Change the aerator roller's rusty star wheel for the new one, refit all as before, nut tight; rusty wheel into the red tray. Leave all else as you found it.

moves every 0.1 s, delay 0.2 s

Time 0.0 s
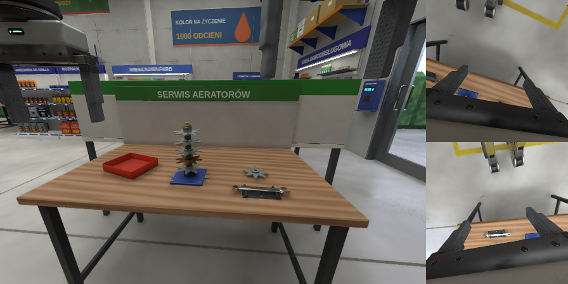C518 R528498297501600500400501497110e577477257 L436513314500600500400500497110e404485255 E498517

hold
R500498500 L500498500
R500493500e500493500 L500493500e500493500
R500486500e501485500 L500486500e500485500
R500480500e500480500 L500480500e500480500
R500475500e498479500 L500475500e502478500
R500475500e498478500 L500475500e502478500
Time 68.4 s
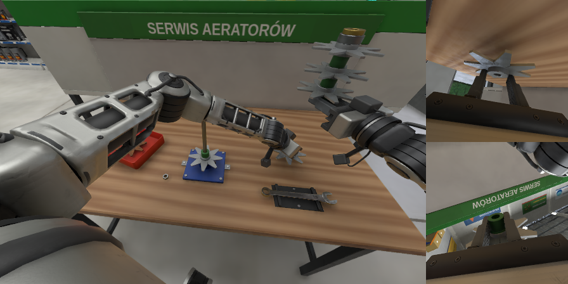C543 R564550344471500596404500471027e612564228 L568606355562569537449499586039e467536328 E527543

L456454497500498500500e452470503
L456454497499498500500e452470498
L456454497500498500500e453470493
L456456496500498500500e453475489
L456455497500498500500e454479486
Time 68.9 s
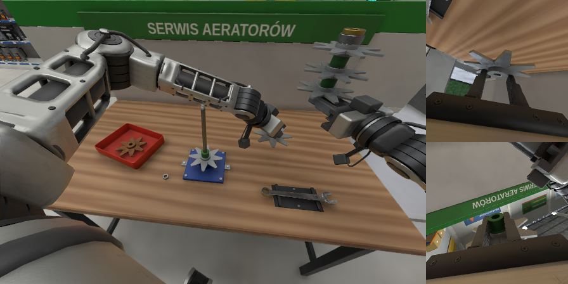C543 R564549344471500596404500471027e613563228 L545581354560569539445500584039e441519329 E527543

L456454497500498500500e453481482
L456455497500498500500e455486479
L456455497500498500500e456491477
L457456497500498500500
L459458497500498500500
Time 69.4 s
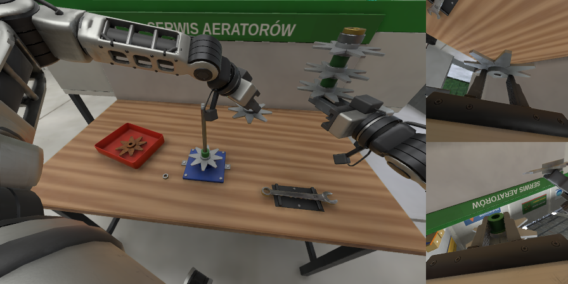C543 R564549344471500596404500471027e613563228 L522557352559569542442500582039e416510319 E527543

L461470498500498500500
L463486498500498500500
L464502498
L466514498500498500500
L476518498
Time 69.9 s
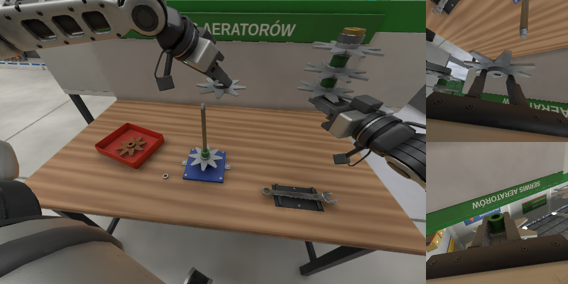C543 R564549344471500596404500471027e613563228 L500542350557569544439500580039e398516308 E527543

L488516499
L496510500
hold
hold
hold
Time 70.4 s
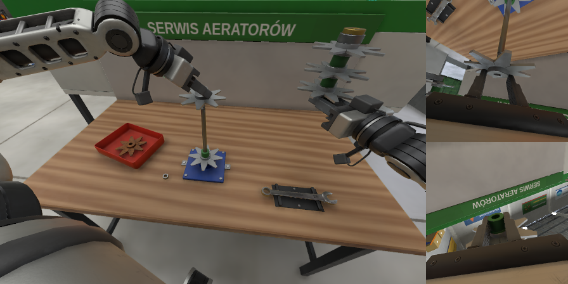C543 R564549344471501596404500471027e613563228 L492550350556570544438500579039e393522303 E527543

L500502499
L500507498
L500511498
L500513499
L500516499
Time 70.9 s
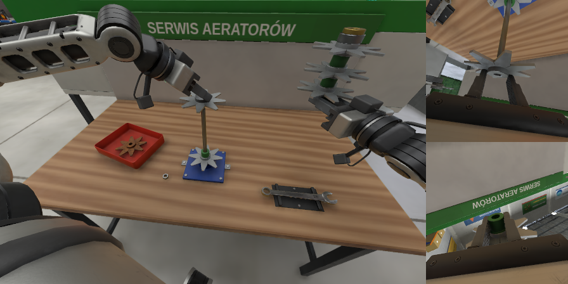C543 R564549344471501596404500471027e613563228 L492553350557569544438500579039e392523303 E527543

L500520499
L499529499
L499538499e500505500
L500544499
L500545500
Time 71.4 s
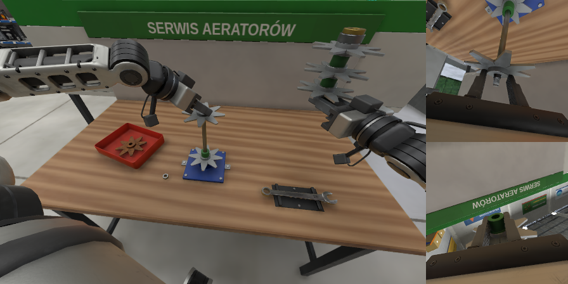C543 R564549344471501596404500471027e613563228 L492567349556570544438500579039e392526303 E527543

L499546499
L499544499
L499539499
L500532500
L500523499
